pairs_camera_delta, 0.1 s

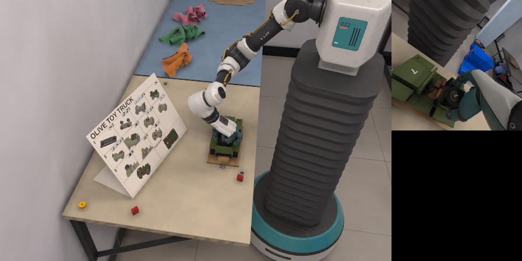R 119 37 1391, -1 69 73, 99 13 -11, 67, tips 15 6 124, 24 88 126, 6 88 125, -10 40 63, -21 39 58. Base. Camera 1877, -1 -72 -70

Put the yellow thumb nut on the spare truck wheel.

position x=+0 y=-1 z=+0 grip=-1 thumb thumb_x=+0 thumb_y=+0 thumb_z=+0 index index_x=+0 index_y=+0 index_z=+0 middle middle_x=+0 middle_y=-1 middle_z=+0 ring ring_x=+0 ring_y=+0 ring_z=+2 little little_x=+0 little_y=+0 little_z=+1 | base forward=+0 left=+0 turn_left=+0.0
